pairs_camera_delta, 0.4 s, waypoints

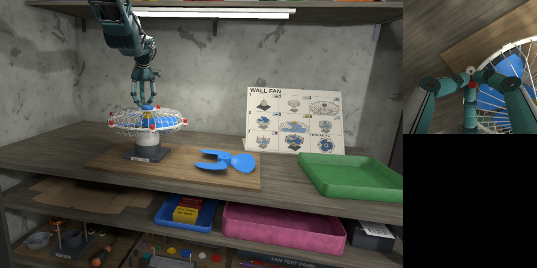R -243 -130 1089, -4 96 28, 31 28 -91, 8, tips 0 -9 151, 12 7 152, -12 7 152. Base. Camera 370, 5 -96 -27

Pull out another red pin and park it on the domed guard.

position x=+3 y=-13 z=-8 rotation rx=-0.7 ry=-1.0 rz=-0.2 grip=+4 thumb thumb_x=+0 thumb_y=+19 thumb_z=-12 index index_x=-26 index_y=-15 index_z=-19 middle middle_x=+26 middle_y=-15 middle_z=-19 | base forward=+0 left=+0 turn_left=+0.0
